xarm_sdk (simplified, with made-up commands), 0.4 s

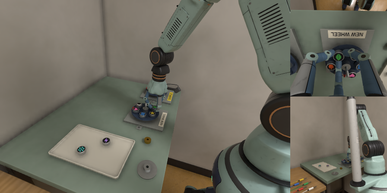R 378 -122 54, 0 0 -100, 31 95 0, 24, tips 0 -20 146, 17 10 146, -18 10 146. Base. Camera 171 424 456, 38 -77 -51, -88 -47 7
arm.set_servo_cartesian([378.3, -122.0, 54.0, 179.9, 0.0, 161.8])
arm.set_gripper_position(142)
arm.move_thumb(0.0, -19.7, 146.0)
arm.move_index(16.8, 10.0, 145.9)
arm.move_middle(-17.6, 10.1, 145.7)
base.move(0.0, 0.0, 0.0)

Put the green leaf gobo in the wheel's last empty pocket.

arm.set_servo_cartesian([378.3, -122.0, 56.0, 179.9, 0.1, 161.8])
arm.set_gripper_position(169)
arm.move_thumb(0.0, -23.2, 146.3)
arm.move_index(19.9, 12.1, 146.0)
arm.move_middle(-20.8, 12.1, 145.8)
